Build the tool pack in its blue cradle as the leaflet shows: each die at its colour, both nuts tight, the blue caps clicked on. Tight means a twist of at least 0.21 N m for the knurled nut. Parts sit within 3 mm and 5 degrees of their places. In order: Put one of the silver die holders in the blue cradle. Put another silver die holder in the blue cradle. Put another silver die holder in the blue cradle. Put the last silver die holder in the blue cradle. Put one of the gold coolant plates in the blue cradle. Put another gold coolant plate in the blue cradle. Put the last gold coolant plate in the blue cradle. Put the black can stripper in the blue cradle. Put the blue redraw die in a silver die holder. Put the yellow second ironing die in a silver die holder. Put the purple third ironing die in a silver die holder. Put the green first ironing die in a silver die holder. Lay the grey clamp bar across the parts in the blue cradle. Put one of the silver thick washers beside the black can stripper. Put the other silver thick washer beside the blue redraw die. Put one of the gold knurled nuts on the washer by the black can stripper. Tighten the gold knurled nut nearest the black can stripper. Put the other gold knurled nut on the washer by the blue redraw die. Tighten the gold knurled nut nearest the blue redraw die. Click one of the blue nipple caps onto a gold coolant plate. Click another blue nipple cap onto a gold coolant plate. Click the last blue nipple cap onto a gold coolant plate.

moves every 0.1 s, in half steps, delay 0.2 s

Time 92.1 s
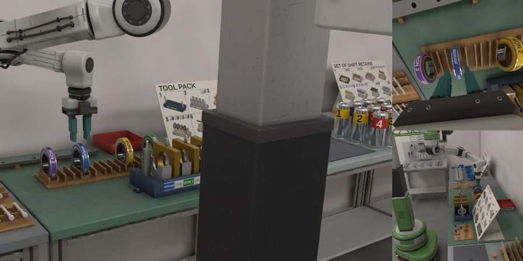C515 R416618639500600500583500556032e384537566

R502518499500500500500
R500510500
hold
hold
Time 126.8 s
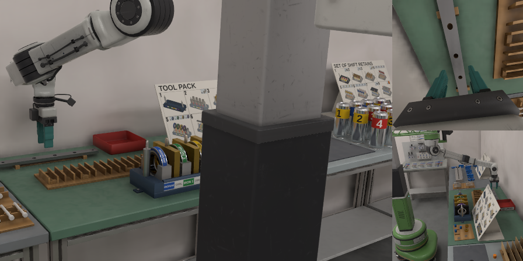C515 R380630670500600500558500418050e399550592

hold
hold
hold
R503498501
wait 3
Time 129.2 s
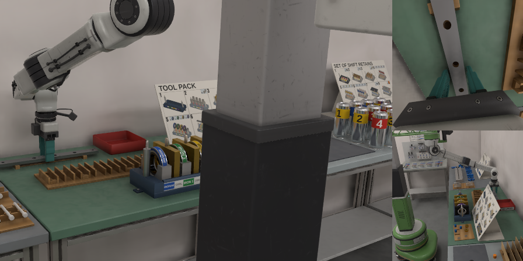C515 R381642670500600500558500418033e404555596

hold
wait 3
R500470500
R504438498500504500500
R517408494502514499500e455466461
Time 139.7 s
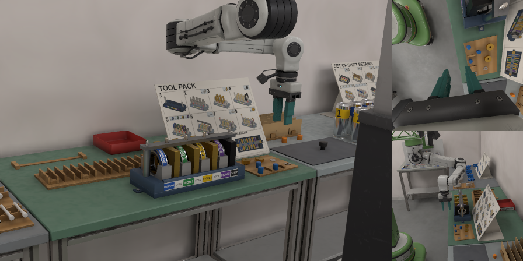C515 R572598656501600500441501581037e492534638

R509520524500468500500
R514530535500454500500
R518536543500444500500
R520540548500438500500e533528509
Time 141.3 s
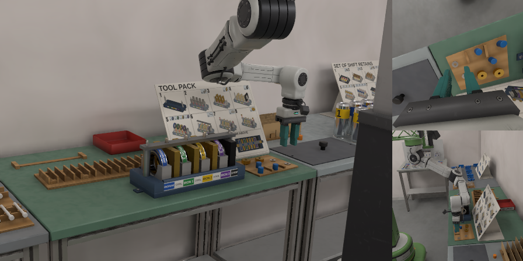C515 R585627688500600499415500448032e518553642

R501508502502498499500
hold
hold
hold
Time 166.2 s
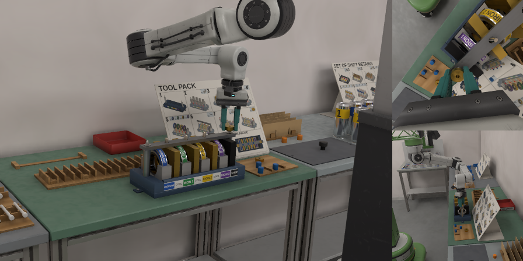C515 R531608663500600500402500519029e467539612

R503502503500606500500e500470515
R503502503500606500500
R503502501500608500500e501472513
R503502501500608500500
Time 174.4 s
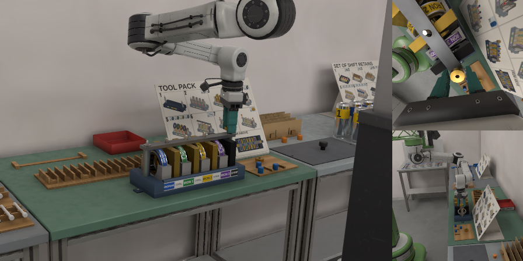C515 R531609663500600500468501595039e467529615

R501500497500398500500
R500498500500398500500
R500500500500396500500e502526490
R500500500500396500500
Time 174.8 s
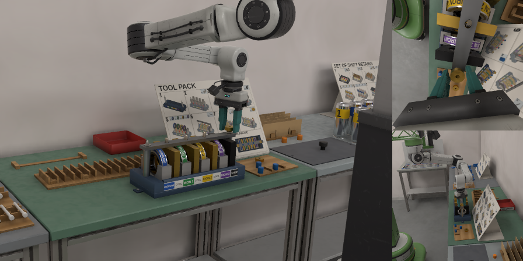C515 R531609663500600500407500536039e467537612

R502500499500396500500
R502500499500396500500e507530490
R500500500500398500500
R500498500500400500481
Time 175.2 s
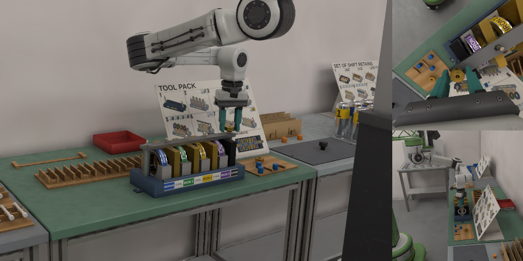C515 R531609663500600500408500460039e468543610

R500500500500414500500e507528490
R500500500500434500500
R500500500500462500500
hold
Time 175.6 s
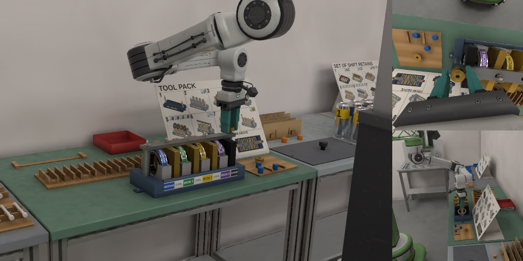C515 R531609663500600500446500416036e469548608

hold
hold
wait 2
R502498499500526500500
R502498499500556500500
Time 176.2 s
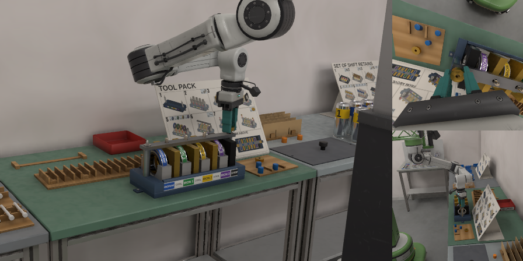C515 R531609663500600500455500411030e470550608

R502498499500580500500e492468510
R500498500500596500500
R500498500500602500500
R500500500500604500500e493464514
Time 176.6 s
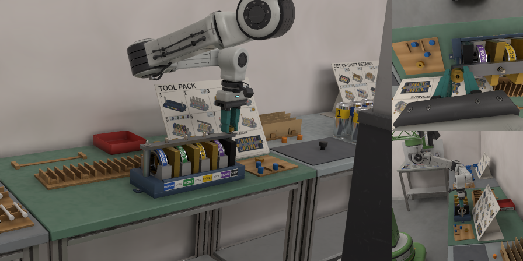C515 R531609663500600500415500448029e468544610

R500500500500604500500
R500500500500606500500
R500500500500606500500e497468512
R500500500500604500500
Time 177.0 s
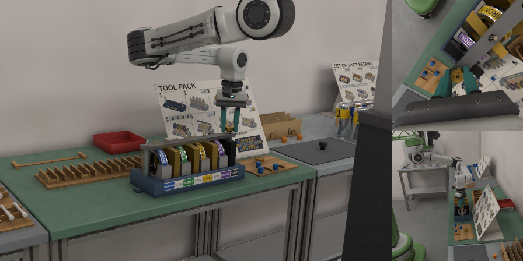C515 R531609663500600500403500523029e467538612

R500500500500604500500
R500500500500604500500e501474511
R500500500500604500500
R500500500500606500500e501472511
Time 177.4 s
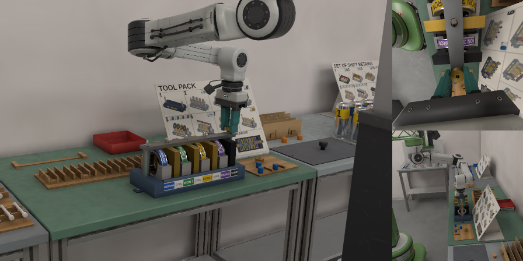C515 R531609663500600499447501585029e467531615

R500500500500606500500
R500500500500604500500
R500500500500604500500e502478508
R500500500500604500500
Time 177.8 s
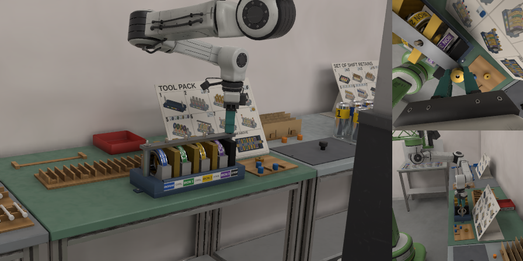C515 R531609663500600500523500597029e467527617

R500500500500606500500
R500500500500606500500e504480509
R500500500500604500500
R500500500500602500510
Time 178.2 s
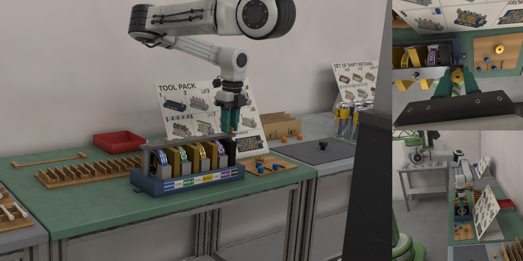C515 R531609663500600500585500552029e468522619

R500500500500588500500e503486505
R499500498500562500500
R499500498500512500500
R499500498500462500500
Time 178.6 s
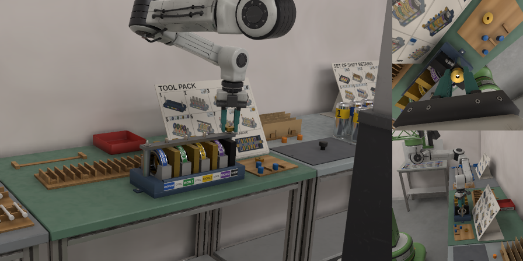C515 R531609663500600500600500492029e468519620

R500500500500424500500e499506498
R500500500500404500500
R502498499500396500500
R501498497500396500500e497516493
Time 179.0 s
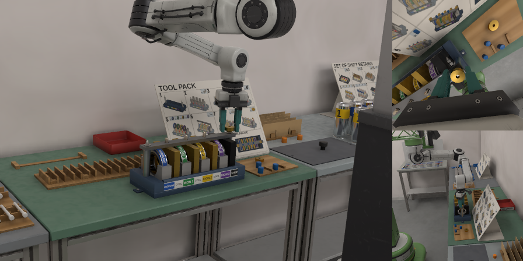C515 R531609663500600500592500538039e468521619

R500498500500396500500
R500500500500396500500
R500500500500396500500e499520494
R500500500500396500500
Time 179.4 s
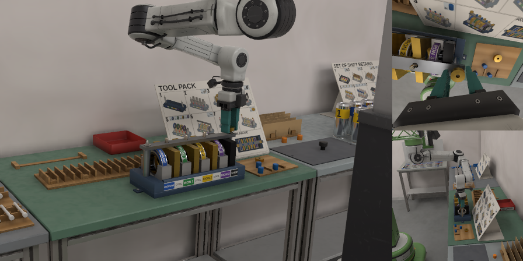C515 R531609663500600500539500592039e467526617

R500500500500396500500
R500500500500396500500e498520492
R502500499500396500500
R500498500500396500500
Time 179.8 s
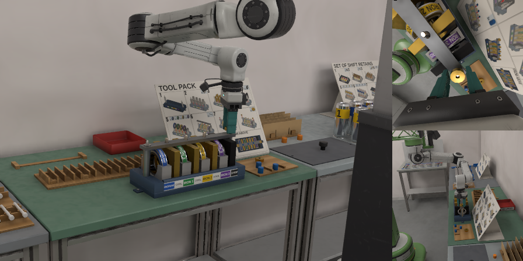C515 R531609663500600500463500593039e467530615

R500498500500396500500e499524489
R500500500500396500500
R500500500500396500500
R500500500500396500500e501528488
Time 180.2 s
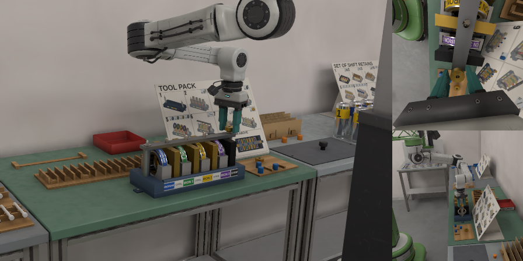C515 R531609663500600500412500548039e467534613

R500500500500398500500
R502500499500398500500e505528491
R500498500500396500500
R500500500500398500481
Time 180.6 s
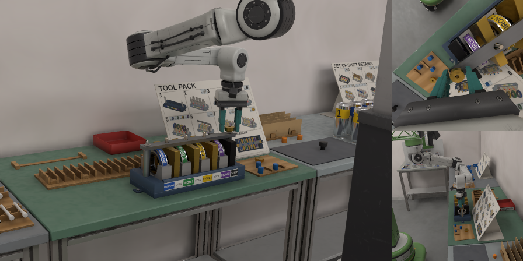C515 R531609663500600500407500464039e468542610

R500500500500414500500e508528490
R502500499500434500500
R500500500500462500500
hold
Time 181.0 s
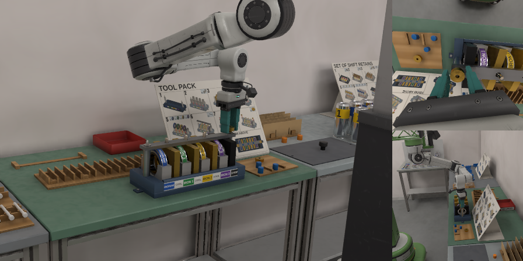C515 R531609663500600500443500418038e469548608

hold
hold
R500500500500500500500
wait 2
R500500500500526500500
R500500500500556500500e493476510
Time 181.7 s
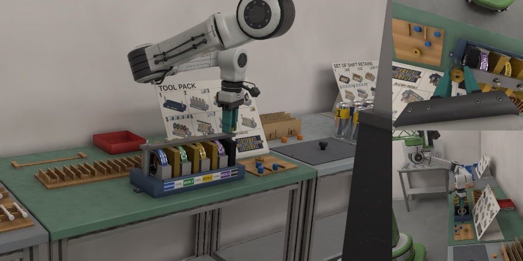C515 R531609663500600500452500412031e470549608

R500500500500580500500
R500500500500596500500
R500500500501602502500e493464514
R500500500501604502500
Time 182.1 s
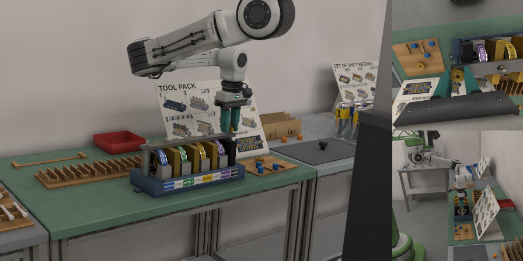C515 R531609663501600500413500451031e468544610

R499500498500604500500
R499500498500604500500e497466512
R499500498500606500500
R499500498500606500500
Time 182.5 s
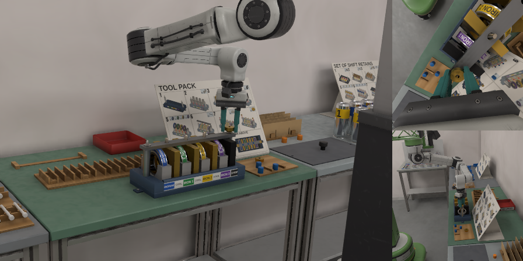C515 R531609663500600500401500516031e467539612

R499500498501604502500e499470512
R499500498501604502500
R499500498501606502500
R499500498499606503500
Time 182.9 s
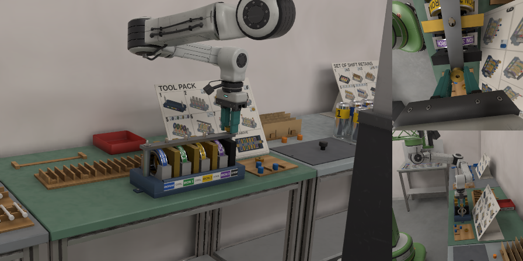C515 R532609663501600500442500581031e467532614

R499500498499604503500e504474514
R500500500500604500500
R500500500500604500500e502478508
R500500500500604500500
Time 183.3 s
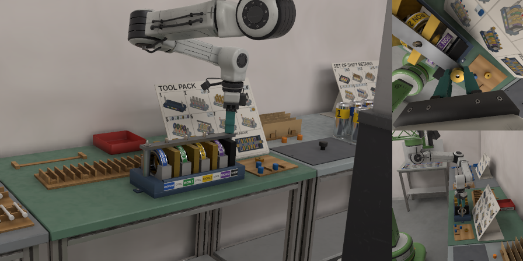C515 R531609663500600500526500596031e467526617

R500500500500606500500e504480509
R500500500500606500500
R500500500500604500500
R500500500500602500510e504480509
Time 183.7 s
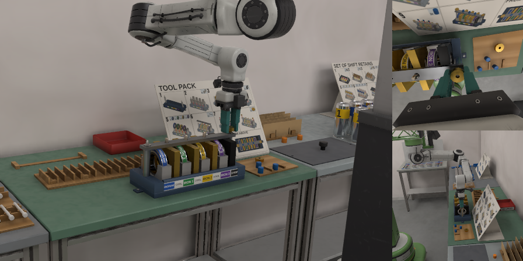C515 R531609663500600500587500549030e468522619

R500500500500588500509
R500500500501564502500
R500500500501512502500
R500500500500460500500
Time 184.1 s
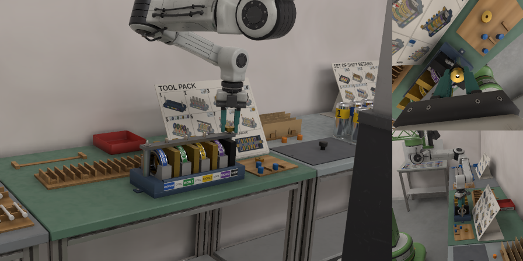C515 R531609663500600500599500488031e469519620

R500498500500422500500e495508494
R500498500500404500500
R500500500500398500500e497514495
R500500500500396500500
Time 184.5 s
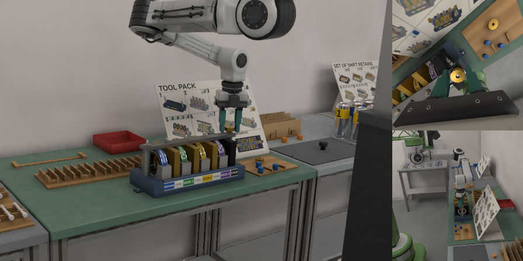C515 R531609663500600500593500536039e468521619

R500498500500394500500
R500500500500394500500e496518491
R502500499500396500500
R500498500500396500500e499516494
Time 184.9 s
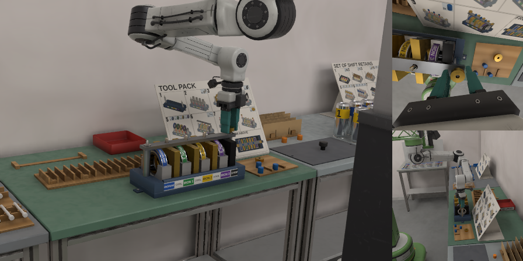C515 R531609663500600500541500591039e467525617

R500500500500396500500
R500500500500396500500
R502500499500394500500e501524493
R499500498500394500500
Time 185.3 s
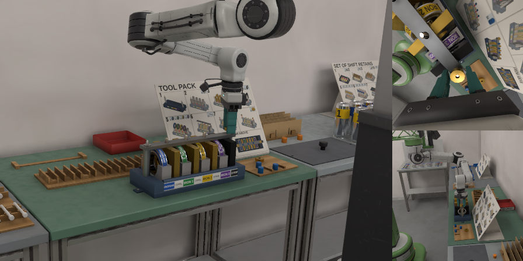C515 R531609663500600500474500596039e467528616

R500500500500396500500
R500500500500396500500e503524492
R500500500500396500500
R500498500500396500500
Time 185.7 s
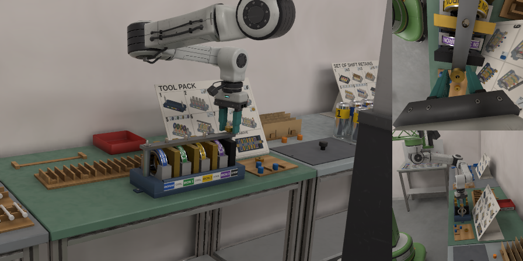C515 R531610663500600500409500541039e467535613

R500500500500396500500e505530491
R502500499500396500500
R500498500500394500500e506530489
R500498500500398500481
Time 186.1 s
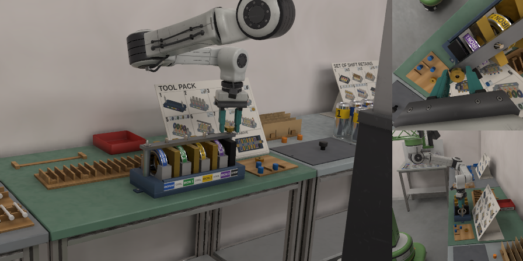C515 R531609663500600500407500464039e468542611

R500500500500414500500
R501502497500432500500e506522493
R500500500500462500500
R500498500500488500500
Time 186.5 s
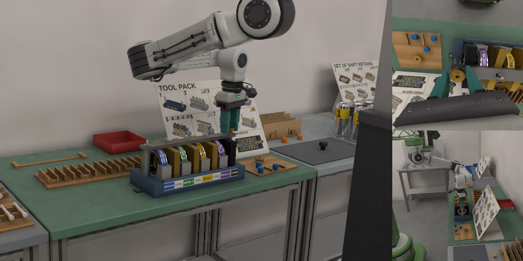C515 R531609663500600500443500418039e469548608

hold
hold
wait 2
R502498499500526500500
R502498499500556500500
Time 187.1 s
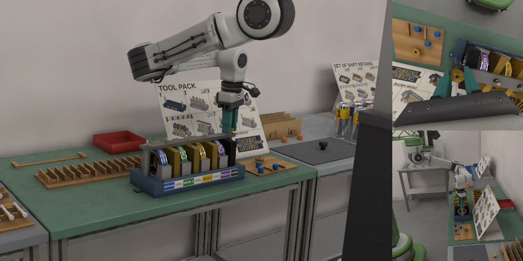C515 R531610663500600500452500412031e469549608

R502498499500580500500e492470510
R500498500500596500500
R499498498500602500500
R499498498500604500500e495464513
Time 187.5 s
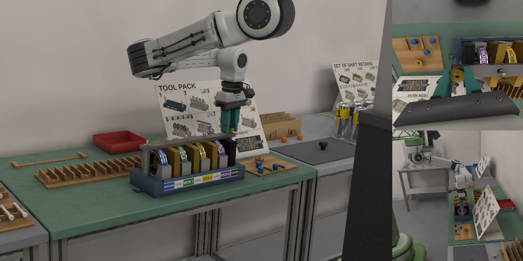C515 R531610663500600500424500435031e468545609

R499498498500606500500
R499498498500606500500
R499498498500604500500e496468511
R499498498501604502500
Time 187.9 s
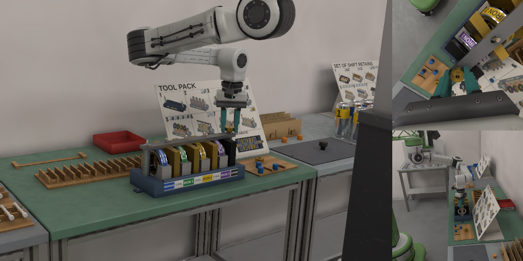C515 R531610663500600500400500507031e467538612

R499500498501604502500
R499500498500604500500e501470513
R499500498501604502500
R499500498501606502500
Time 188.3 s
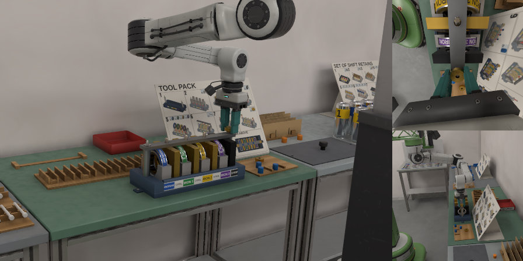C515 R532610663501600500442500581031e467530615

R499500498501606502500
R497500499500604500500e502474510
R497500499500604500500
R498500501501604502500
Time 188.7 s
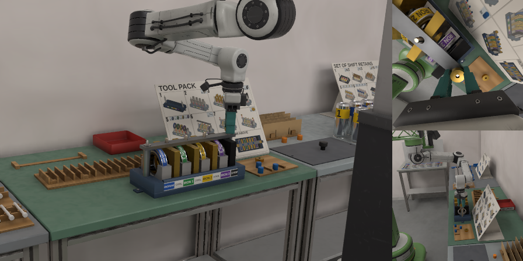C515 R532610663500600500507500600031e467527617

R498500501501606502500
R500500500500606500500e504480509
R498500501500604500500
R500500500500602500510
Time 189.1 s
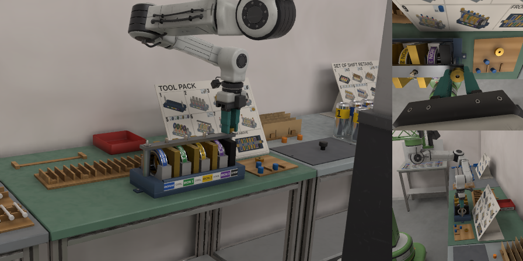C515 R531610663500600500582500558031e468522619

R500500500500588500509e503486505
R500500500500562500500
R500500500500510500500
R500500500500460500500
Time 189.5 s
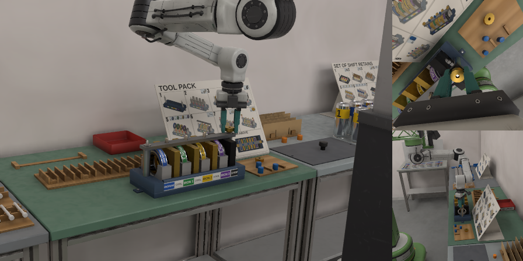C515 R531610663500600500600500492031e469519620

R500498500500422500500e498508496
R500498500501402502500
R500500500501394502500
R500500500500392500500e497518493
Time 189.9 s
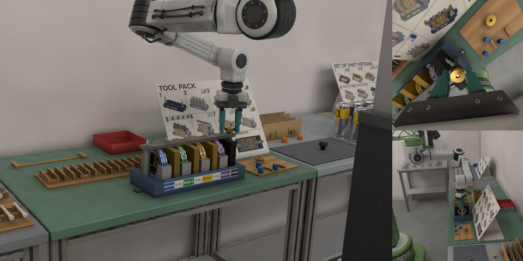C515 R531610663500600500596500528040e468521619

R500498500502392499500
R500498500500394500500e497516493
R502500499500394500500
R500500500500392500500e498520492
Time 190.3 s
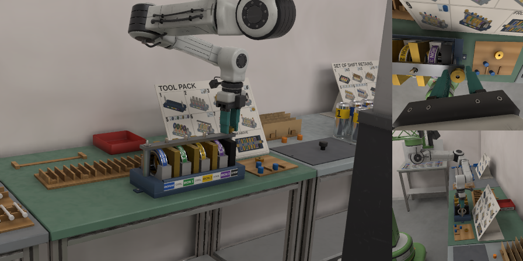C515 R531610663500600500547500588040e467525617

R500500500500392500500
R500500500500394500500e498522490
R502500499500394500500
R500500500500394500500e500524491
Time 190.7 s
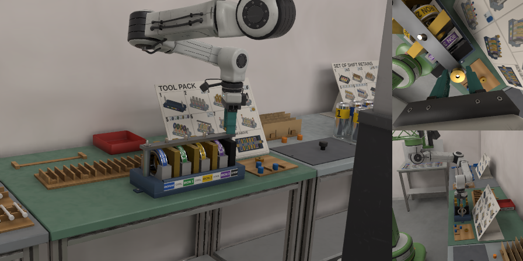C515 R531610663500600500469500595040e467530615

R500500500500392500500
R500498500500392500500e499526489
R502500499500394500500
R500500500500394500500e501528488
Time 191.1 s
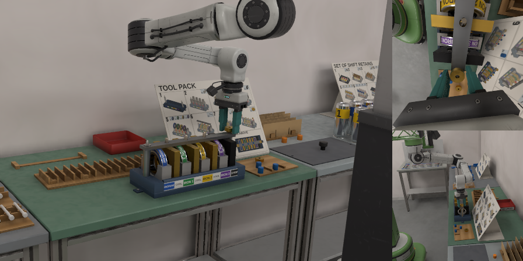C515 R531610663500600500410500544040e467536613

R500500500500392500500
R500498500500392500500
R500500500500394500500e505532487
R500500500500396500481
